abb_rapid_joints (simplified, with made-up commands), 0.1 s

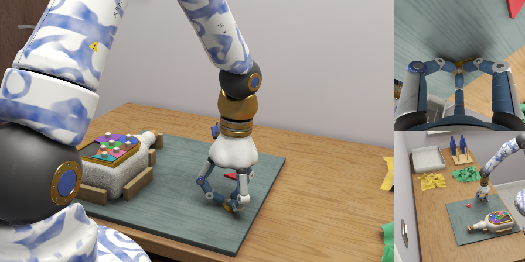R joints -20 29 -17 117 14 36 50, 463 44 20, -1 0 -100, 56 -83 0, 19, tips 0 -17 132, 15 9 133, -15 9 132. Torso joints 477. Base. Camera -115 -420 456, 67 65 -36, 71 -70 5
MoveAbsJ [-20.2,29.2,-16.7,116.8,14.0,36.1,49.8], v10, fine, tool0;
g_MoveTo 18.6;
Set_thumb [0.0,-17.4,132.5];
Set_index [15.1,8.6,132.6];
Set_middle [-14.8,8.6,132.2];
Set_torso [476.5];
Set_base [0.0,0.0,0.0];

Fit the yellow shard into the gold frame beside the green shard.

MoveAbsJ [-20.0,29.5,-16.6,117.0,14.2,35.6,49.7], v30, fine, tool0;
Set_thumb [0.0,-17.0,132.4];
Set_index [14.8,8.3,132.6];
Set_middle [-14.5,8.4,132.2];
Set_base [0.1,-0.1,0.0];
